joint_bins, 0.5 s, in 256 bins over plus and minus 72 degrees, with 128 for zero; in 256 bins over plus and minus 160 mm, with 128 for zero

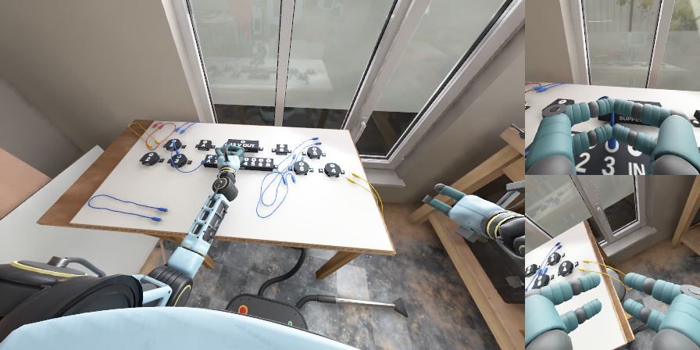R joints 114 113 -122 135 -131 45 -30, 461 -395 188, 78 0 -62, -24 -92 -30, 25, tips 19 -21 109, 19 21 109, -19 21 109, -19 -21 109. L joints 5 2 -7 89 -69 -23 161, 642 260 95, 97 25 -5, 25 -97 0, 0, tips 19 7 107, 19 -3 109, -19 -6 109, -19 6 109. Torso joints 694. Base. Head 12 50. Camera 127 14 589, 62 13 -77, 21 -98 0

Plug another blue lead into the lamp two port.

128 128 128 128 128 128 128 57 128 128 128 128 128 128 128 128 128 128 128 128 128 128 128 128 127 128 128 32 128 137 132 128 113 135 128 115 135 128 142 135 128 128 128 128 128 128
